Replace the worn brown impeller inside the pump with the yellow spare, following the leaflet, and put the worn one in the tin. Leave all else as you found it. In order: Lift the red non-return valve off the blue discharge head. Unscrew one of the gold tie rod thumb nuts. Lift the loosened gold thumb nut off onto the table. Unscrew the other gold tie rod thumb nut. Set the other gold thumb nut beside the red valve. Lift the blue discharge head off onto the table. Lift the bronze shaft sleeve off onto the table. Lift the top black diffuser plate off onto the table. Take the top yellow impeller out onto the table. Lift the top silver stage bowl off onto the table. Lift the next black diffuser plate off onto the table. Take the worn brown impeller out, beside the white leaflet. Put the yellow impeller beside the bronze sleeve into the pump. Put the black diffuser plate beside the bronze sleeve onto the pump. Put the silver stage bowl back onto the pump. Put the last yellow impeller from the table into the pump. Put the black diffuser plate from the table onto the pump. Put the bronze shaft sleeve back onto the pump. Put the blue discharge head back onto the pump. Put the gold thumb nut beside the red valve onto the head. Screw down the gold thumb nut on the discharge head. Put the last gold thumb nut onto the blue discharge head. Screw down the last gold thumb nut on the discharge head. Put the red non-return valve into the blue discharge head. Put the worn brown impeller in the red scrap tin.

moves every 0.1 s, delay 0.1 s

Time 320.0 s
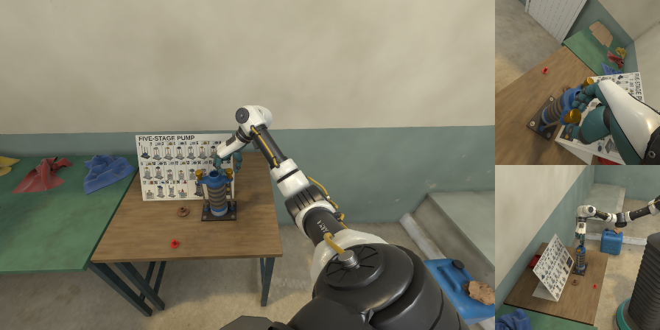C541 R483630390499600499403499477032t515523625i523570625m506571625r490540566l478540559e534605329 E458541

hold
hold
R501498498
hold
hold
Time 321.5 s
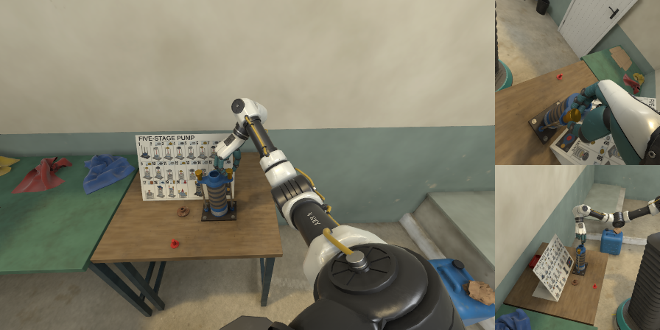C542 R483630390499600499410498456020t515529624i523564625m507563624r490540563l479539557e528601332 E458541

R499498498500529500500i499492498
R499498498500536500500r500500497l500500498
R499498498500542500500l500500498
R499498498499548500500r500501497l500500498
R499498498499552500500
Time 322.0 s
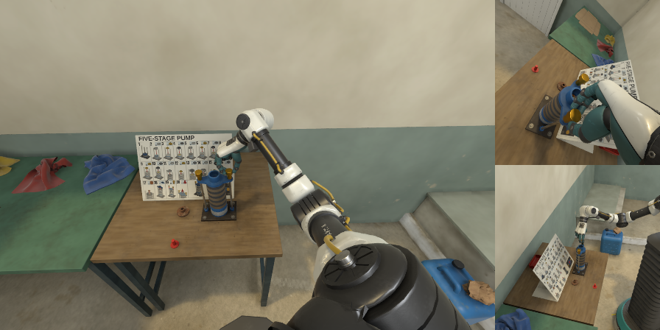C541 R483630390499600499401499512019t514529624i524564625m506563624r491540559l479540553e540608326 E458541

R499498498500555500500r499501498l500501498
R498498498500556499500
R498498499500557499500
R499498499499556499500t504516496r500502499l500501499
R499498499499556499500
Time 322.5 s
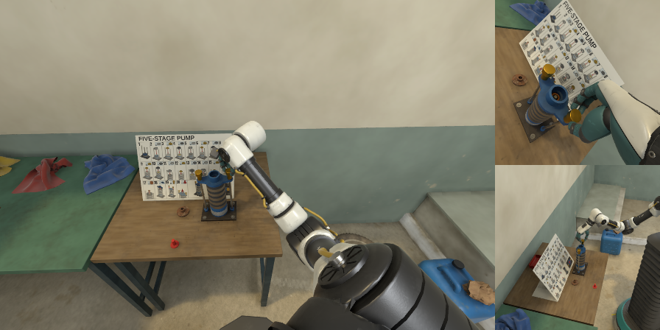C541 R482630390498600499451500587019t513529624i524563625m505563624r490541557l479541551e537621314 E458541

R499498499499557499500
R499498499499559498500
R499498499499560498500
R499498499499555498500
R499498499499547498500t505516495
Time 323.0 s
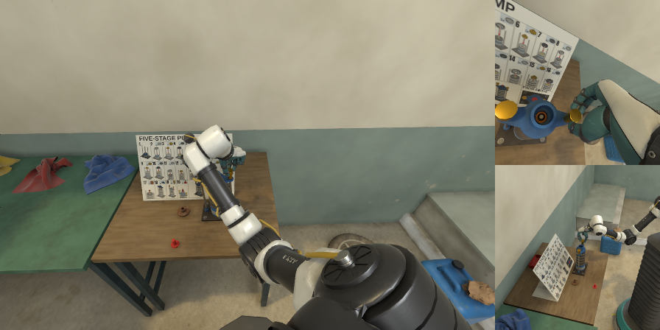C541 R483630391498600499554502584019t513529624i524563625m505563624r490543556l478542551e504621309 E458541

R499497499500531498500
R499497499500515499500
hold
hold
R500498499500500500500
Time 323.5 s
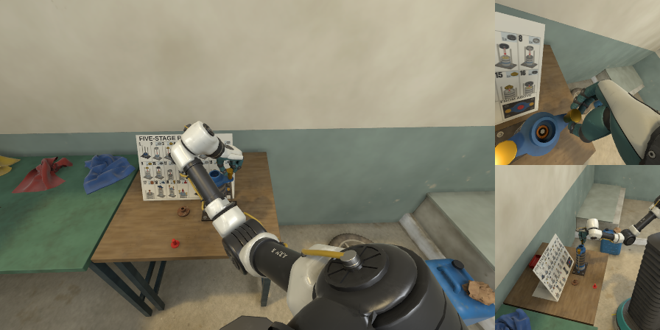C541 R483630391499600500576501566019t514529624i524563625m505563624r490543556l478542551e499617311 E458541

hold
hold
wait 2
R499498499499495499500t503508498i499496499m500497499
R499498499499487499500t500501500i500500501m500499500
R499498499499472500500t500498500i500502500m500502500
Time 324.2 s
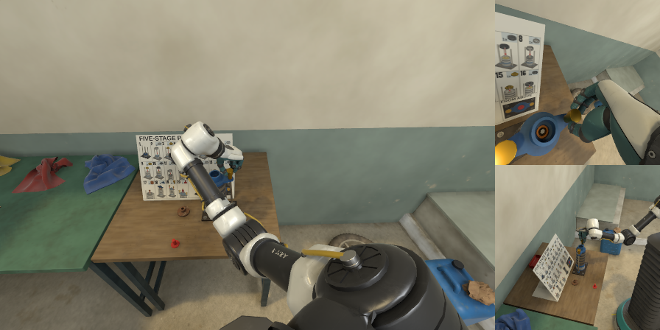C541 R483630391499600500573501569020t514529624i524564625m505563624r490543556l478542551e500618310 E458541

R499498499499458500500t500496500i500504500m500505500
R500498499500447500500t500496500i500504500m500505500
R501498498501442500500i500503500m500503500
R501498498501442500500i500502500r500499502l500499501
R500498498501443500500t501499500i500502500m501501501r500498506l500498505
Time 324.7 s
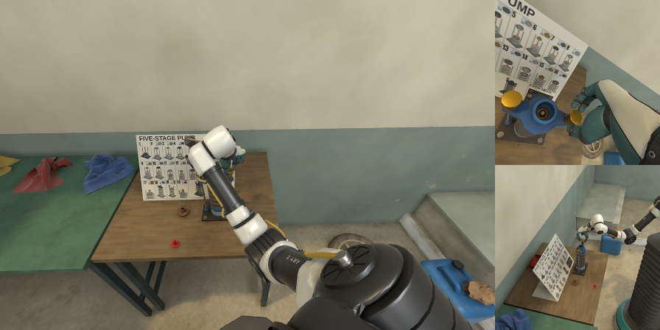C541 R483630391499600499512501599029t514524624i524568626m505569624r490543556l478542551e515624308 E458541

R499498498500445501500r500499505l500499504
R499498498500445501500m501501501r500499503l501499506
R500499498500444501500r500500502
R500499499500443501500r500500502l501499504
R500498499500444501500r500500502l500500502
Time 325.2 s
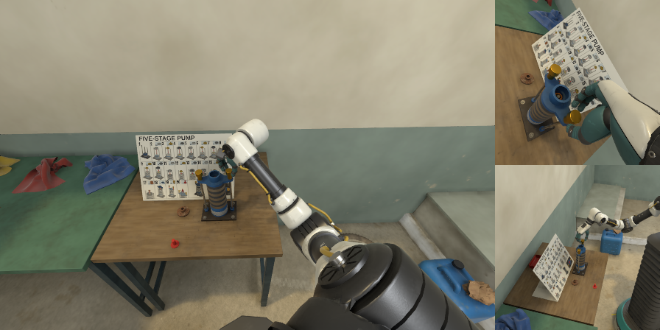C541 R482630390500600500425500566032t515523624i524570626m506570625r490541562l479539557e542617317 E458541

R500497499500444501500r500500502
R500498499500446501500r500500502l500500501
R500498499500447501500
R499498499500455501500r500499501
R499497498500473500500r500499501
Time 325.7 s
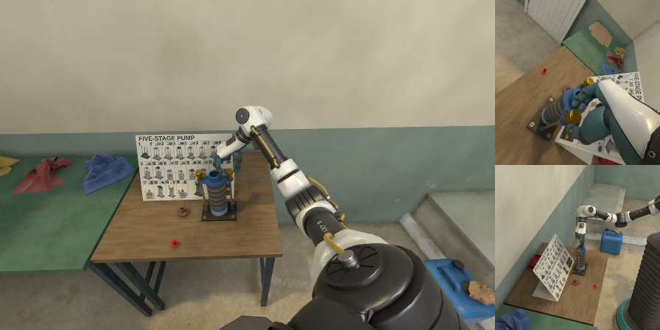C541 R483631390499600499402499478032t515523624i524570626m507570625r490541565l479539560e534605329 E458541

hold
hold
hold
hold
hold
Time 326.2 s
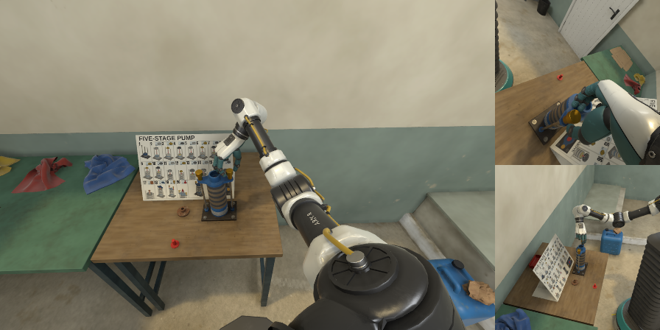C541 R483630390499600499410499455032t515523624i524570626m507570625r490540566l479539560e528601332 E458541

Rt500505500i500494500m500495500
hold
Rt500505500i500494500m500494500
Rt500502499i500499499m500499499
Rt501506499i500497499m500498499r500500499l500500499
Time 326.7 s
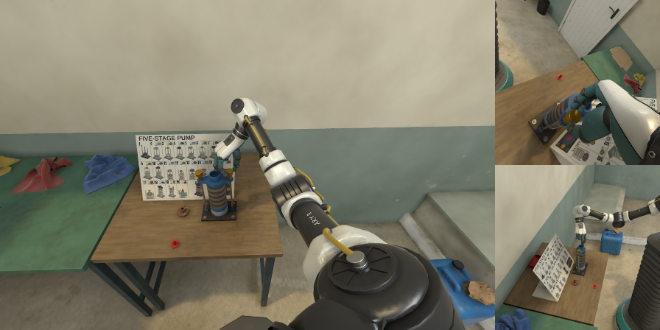C542 R483630390499600499410499456024t515526625i524565626m507565626r490540566l479539560e527601332 E458541

Rt501513497i499494498m500496498r500500497l501500497
Rt502517495i499492498m499494497
Rr500500497
R500498498500505500500t502517495i499492498m500493498r500500497l501500497
R499498498500518500500
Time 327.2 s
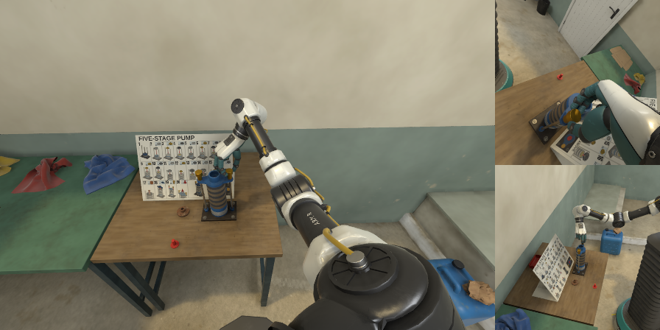C542 R483630390499600499410499456020t515529624i524563625m506563624r490540562l479539557e527601332 E458541

R500498498500530500500r500500497
R500498498500537500500r500500497l500500498
R500499498500540500500
R500499498500547500500
R499498498500552500500r499501499l500501498
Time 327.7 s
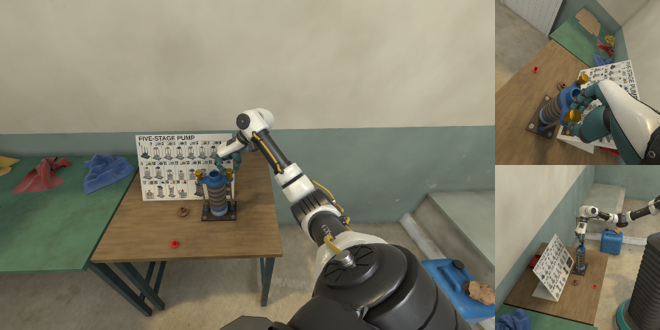C541 R483630390499600499401499511019t514528624i524563625m507563625r491540558l479539553e540608326 E458541

R499498498499556499500
R499498498499557499500
R499499499500557499500t504517495m499493497r500501499l500501499
R499498498500556499500
R499498498500556499500
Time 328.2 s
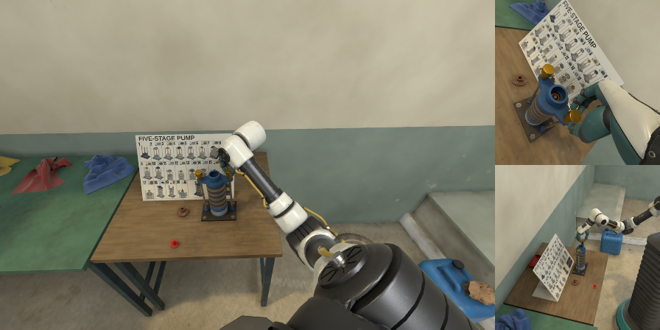C541 R483630390498600499452500587019t514528624i524563625m506563625r490541557l479541551e537621314 E458541

R499498499499557499500r500502499l500501500
R499498499499558499500
R499498499499560498500
R499498499499555498500
R498498499499547498500
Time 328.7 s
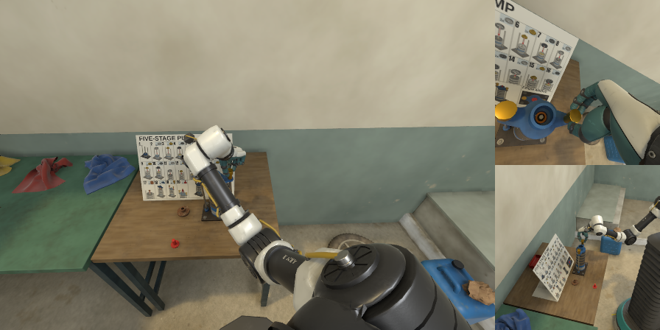C541 R483630391498600500547501588019t514529624i524563625m506563624r490543556l478542551e509623308 E458541

R499498499499531499500
R499498499499515499500
hold
hold
R499498499499495500500t504515496m500494498
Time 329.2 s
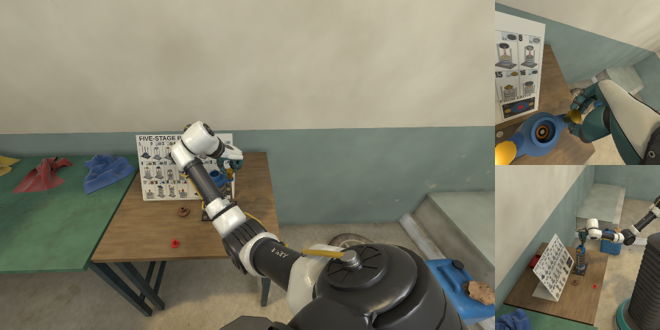C541 R483631391499600500575501566019t514528624i524563625m506563624r490543556l478542551e499617311 E458541

R499498499500488500500t502507498i499497499m500497499
R499498499500472500500t500499500i500501500m500501500
R499498499500458500500t499498500i500503500m500503500
R499498498500447500500t499496500i500505500m500505500
R499498498500442500500t500496500i500506500m500506500r500498502l500499501
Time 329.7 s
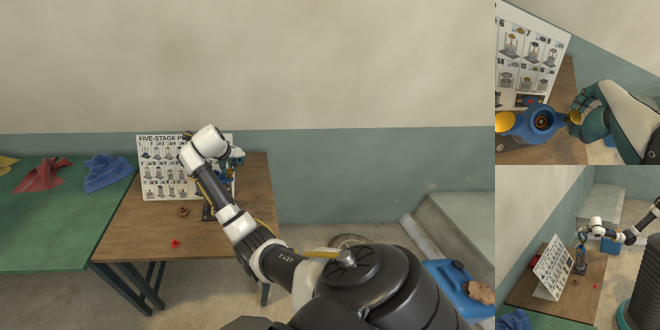C541 R483630391499600499541501591024t514526624i524565625m506565624r490543556l478542551e505622308 E458541

R500498498500440500500r500497504l500500503
R500498498501442500500t501499500r500498506l500499504
R500498498501443501500m500501501l501497504
R499498498500444501500r500500502l501498505
R500498498500444501500r500500502
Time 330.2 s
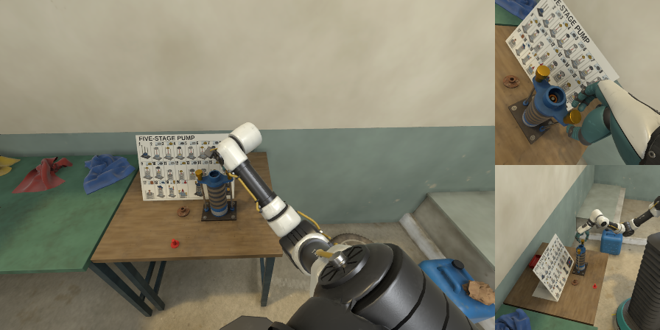C541 R483630391499600500446500584033t514523624i524570625m506570625r490540562l478539556e533622313 E458541

R500499498500443501500r500500502
R500498499500443501500r500500502l500500502
R500498500500444501500r500500502l500500501
R500498500500445501500r500500502
R500498499500447501500
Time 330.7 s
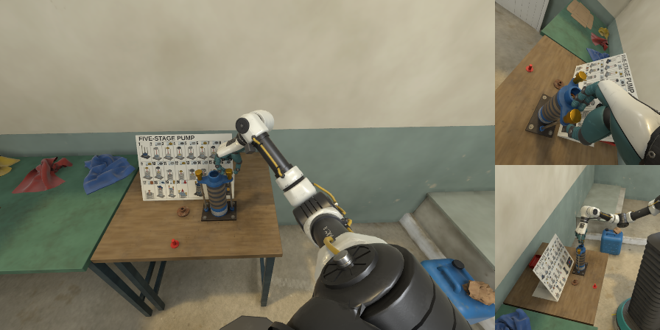C541 R483631390499600499400499503033t515523624i524570625m506570626r490540565l479539560e542609324 E458541

R499497498500457501500
R499497497501476500500
R500497497501491500500
hold
hold
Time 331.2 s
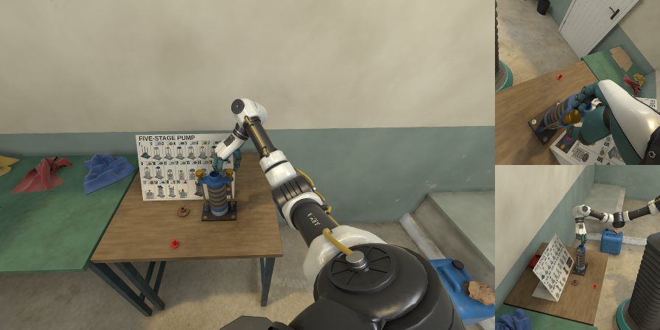C542 R483630390499600499411498455033t515523624i524570625m506570626r490540566l479539560e528601331 E458541

hold
hold
Rt500505500i500495500m500495500
hold
Ri500495500m500495500
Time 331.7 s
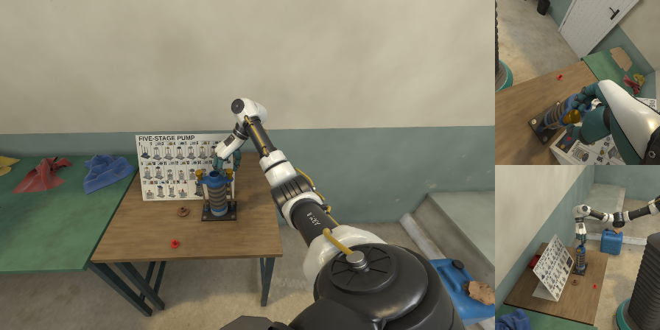C542 R483630390499600499411498455028t515525624i524568625m506568626r490540566l479539560e528601332 E458541

Rt500499500i500495500m500495500
Rt501504499i500499500m500498499
Rt501510498i499497499m500497498r500500498l500500498
Rt501512497i499497498m500497497r500500497l501500497
Ri499496498m500497498
R500498498500507500500t501511498i499494499m500495499r500500497l501501497
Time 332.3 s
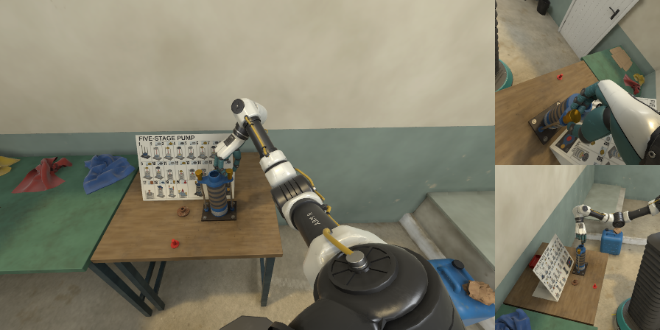C542 R483630390499600499410499455021t515528624i524564625m506563624r490540564l479539558e528601332 E458541

R499498499500519500500t501511498i499494499r500500497
R500498498500531500500l500500498
R500499498500537500500t502513496i499494498m500495498r500500497l500500498
R500499499499541500500t502514496i499493498l500500498
R499499499499548500500t503516496m500494498r500501497l500501498
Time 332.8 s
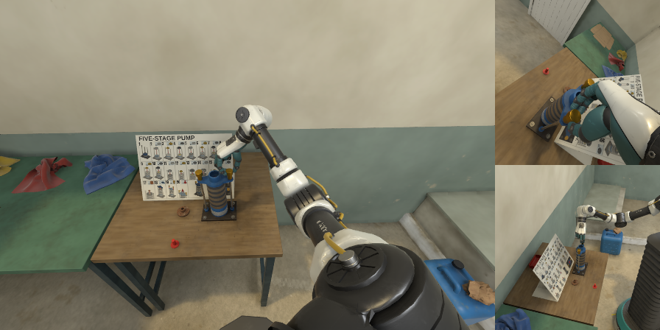C541 R483630390499600500400499490020t514528624i524563625m506563625r490540560l479540554e538607327 E458541

R499499498499553499500i499492498l500501498
R499499498500555499500
R499499498500557500500t503516495m500493497r499501499l500501499
R499499499500556500500
R499499499499556499500
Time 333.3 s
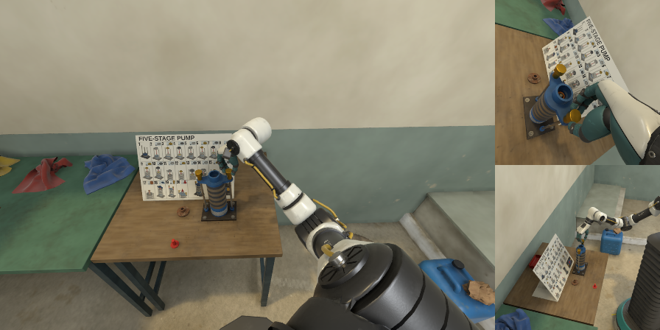C541 R483630390499600499430500571019t513529624i524563625m506563625r490541557l478541552e541618316 E458541

R499499499499556499500t504516495r500501499
R499499499499557499500
R499499498499558498500
R499499498498559498500
R498498499499554498500
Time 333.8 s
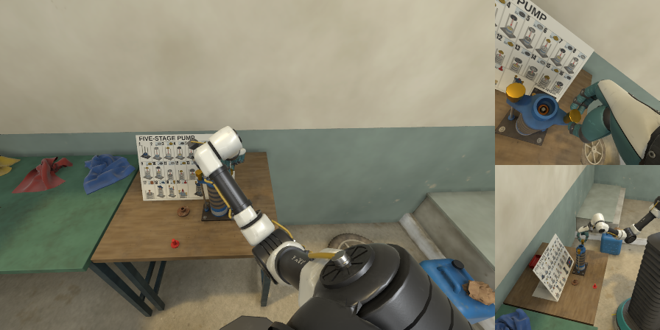C541 R483631391498600500520501598019t514528624i524563625m506562624r490542556l478542551e513624308 E458541

R498498499499546499500
R498498498499529499500
R499498498499513499500
hold
hold
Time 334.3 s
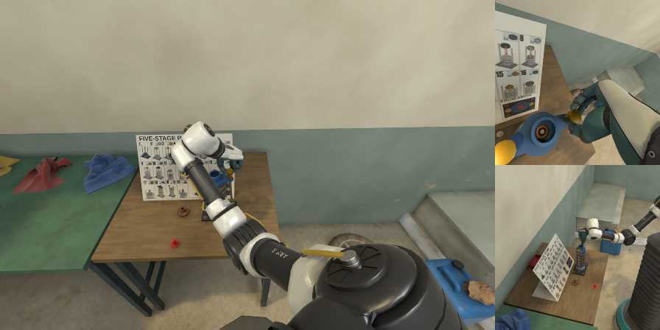C541 R483631391499600500575501566019t513528624i524562625m506562624r490542556l478542551e499617311 E458541

R499498499499495500500t505514496i499494498m500495498r500501500
R498498499499488500500t502506499i499497499m500498499
R499498498500473500500t500499500i500501500m500501500r500499500
R499499499500459501500t499497500i500503500m500503500r500499500
R499499499500447501500t499495500i500504500m500504500
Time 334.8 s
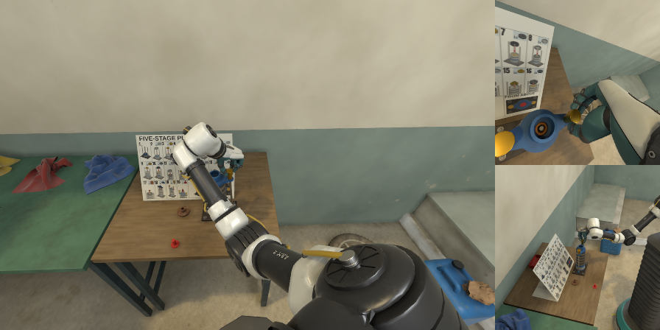C541 R483631391499600499557501582022t514527624i524564625m506564625r490542556l478542551e505622308 E458541

R499498498500443500500t500495500i500506500m500506500r500500503l500499501
R500498498501441500500t501498500r500499504l501497503
R500498498501441501500r500497504l501498505
R500498498500443501500t501501500r500499506l500499503
R500498497500445501500l500500502
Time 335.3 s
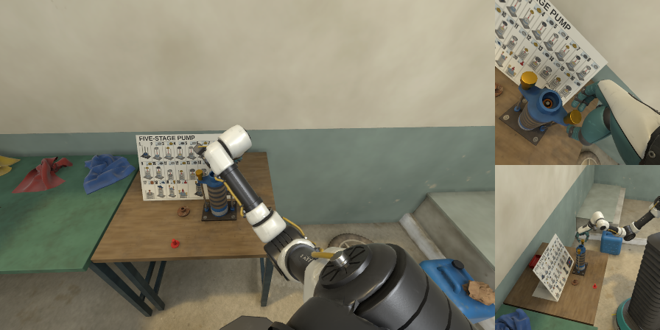C541 R483631391500600499472501596033t514523624i524570625m506570625r490540560l479539554e527624311 E458541

R500498498500444501500l500500502
R500498498500443501500r500500502
R500498499500443501500l500500502
R500498500500444501500r500500501
R499498500500446501500l500500502
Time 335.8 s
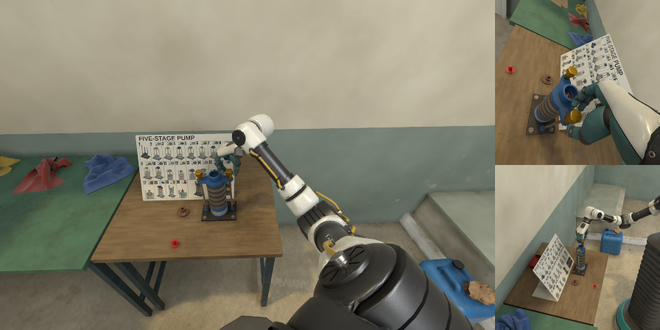C541 R482631390500600499403500522032t514523624i524570625m506570625r490540565l478539558e542610324 E458541

R499498499500448501500
R499498498500457501500
R500497498500476501500
hold
hold
